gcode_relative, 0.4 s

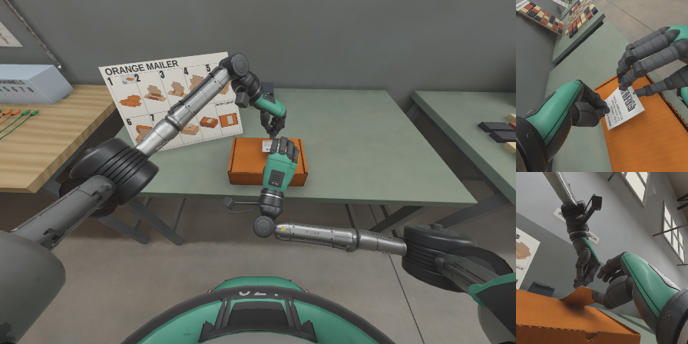R 474 -53 981, 96 -15 -25, 22 -20 96, 27, tips 15 24 124, 21 66 125, 4 66 125, -13 67 122, -28 68 109. L 552 -44 967, 0 1 -100, -6 100 1, 0, tips 14 -51 121, 22 -48 125, 5 -50 125, -13 -51 122, -27 -53 109. Base. Head 0 48. Camera 112 0 1337, 61 0 -79, 0 -100 0

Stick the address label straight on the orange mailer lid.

T1 G91 G1 X-7.2 Y0.1 Z-17.0 A0.0 B0.0 C0.0 S27.6
T1 M100 (thumb) -1.1 0.1 0.8
T2 G91 G1 X-8.7 Y-4.4 Z-19.9
